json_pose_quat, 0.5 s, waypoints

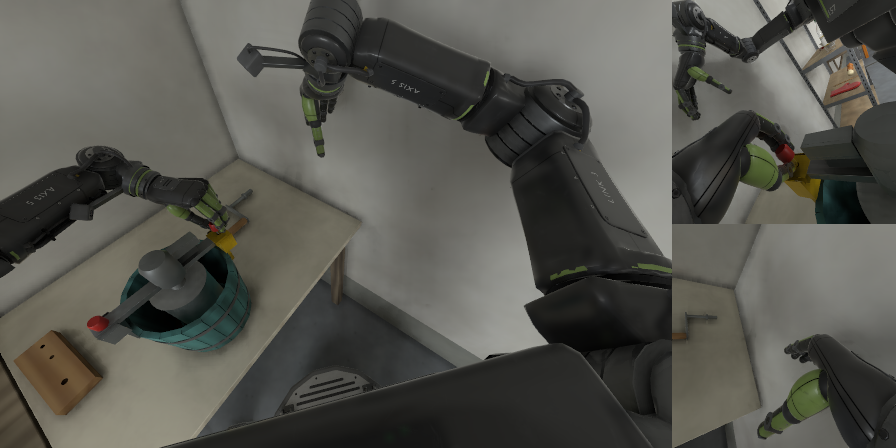R 554 -73 1150, 0 -1 -100, 100 0 0, 96, tips 15 -12 123, 21 106 124, 4 106 125, -13 107 122, -28 104 102. L 467 168 1013, -20 -42 -89, 26 85 -46, 8, tips 14 -35 123, 24 -60 125, 6 -56 124, -10 -43 56, -22 -41 51. Base. Camera 98 -15 1433, 60 -13 -79, -22 -98 0
{"right": {"position": [0.554, -0.073, 1.150], "rotation": [0.004, 0.707, 0.707, -0.002], "gripper": 0.096, "thumb": [0.015, -0.012, 0.123], "index": [0.021, 0.106, 0.124], "middle": [0.004, 0.106, 0.125], "ring": [-0.013, 0.107, 0.122], "little": [-0.028, 0.104, 0.102]}, "left": {"position": [0.467, 0.168, 1.013], "rotation": [0.069, -0.154, -0.958, 0.230], "gripper": 0.008, "thumb": [0.014, -0.035, 0.123], "index": [0.024, -0.060, 0.125], "middle": [0.006, -0.056, 0.124], "ring": [-0.010, -0.043, 0.056], "little": [-0.022, -0.041, 0.051]}, "base": [0.000, 0.000, 0.000]}

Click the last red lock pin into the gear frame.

{"right": {"position": [0.555, -0.073, 1.150]}, "left": {"position": [0.468, 0.168, 1.010], "gripper": 0.000, "thumb": [0.016, -0.045, 0.120], "index": [0.022, -0.049, 0.122], "middle": [0.006, -0.053, 0.123], "ring": [-0.010, -0.042, 0.056], "little": [-0.021, -0.041, 0.051]}}
